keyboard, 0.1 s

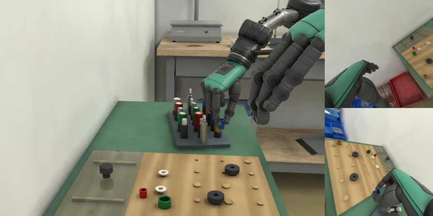R 141 304 842, 0 100 0, -84 0 -54, 3, tips 15 33 124, 16 57 126, 6 45 63, -10 42 56, -22 42 51. L 168 132 406, 0 100 -1, 100 0 -2, 96, tips 15 12 123, 21 -106 124, 4 -106 125, -13 -107 122, -28 -104 102. Base. Camera 1227, 0 31 95, 100 -1 0

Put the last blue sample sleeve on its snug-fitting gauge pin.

R> a4 r3 w23 q1 x3
